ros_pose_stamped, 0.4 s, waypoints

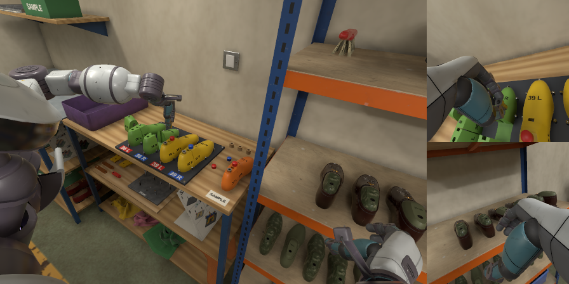R 689 -281 1082, 39 58 -71, 91 -38 19, 80, tips 21 8 153, 30 108 155, 6 108 154. L 599 524 1007, 5 6 -100, -57 -82 -8, 9, tips 21 -43 152, 30 -75 154, 6 -70 153. Base. Camera 268 -335 1514, 47 68 -57, 84 -54 4
right_pose: {position: {x: 0.6892, y: -0.2812, z: 1.0820}, orientation: {x: -0.750, y: -0.542, z: -0.356, w: 0.128}}
right_gripper: {position: 0.0795}
right_thumb: {thumb_x: 0.0215, thumb_y: 0.0081, thumb_z: 0.1531}
right_index: {index_x: 0.0298, index_y: 0.1078, index_z: 0.1547}
right_middle: {middle_x: 0.0060, middle_y: 0.1083, middle_z: 0.1544}
left_pose: {position: {x: 0.5987, y: 0.5240, z: 1.0067}, orientation: {x: -0.954, y: 0.299, z: -0.012, w: 0.037}}
left_gripper: {position: 0.0094}
left_thumb: {thumb_x: 0.0210, thumb_y: -0.0427, thumb_z: 0.1523}
left_index: {index_x: 0.0298, index_y: -0.0750, index_z: 0.1539}
left_middle: {middle_x: 0.0059, middle_y: -0.0699, middle_z: 0.1528}
base: {forward: 0.0000, left: 0.0000, turn_left: 0.000}

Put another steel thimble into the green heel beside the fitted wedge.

right_pose: {position: {x: 0.6891, y: -0.2812, z: 1.0820}, orientation: {x: -0.751, y: -0.542, z: -0.355, w: 0.128}}
right_gripper: {position: 0.0796}
right_thumb: {thumb_x: 0.0218, thumb_y: 0.0080, thumb_z: 0.1531}
right_index: {index_x: 0.0298, index_y: 0.1080, index_z: 0.1548}
right_middle: {middle_x: 0.0060, middle_y: 0.1084, middle_z: 0.1544}
left_pose: {position: {x: 0.4820, y: 0.6107, z: 1.0053}, orientation: {x: -0.977, y: 0.210, z: -0.002, w: 0.045}}
left_gripper: {position: 0.0000}
left_thumb: {thumb_x: 0.0225, thumb_y: -0.0502, thumb_z: 0.1502}
left_index: {index_x: 0.0295, index_y: -0.0676, index_z: 0.1514}
left_middle: {middle_x: 0.0059, middle_y: -0.0698, middle_z: 0.1528}
base: {forward: 0.0001, left: 0.0001, turn_left: 0.000}
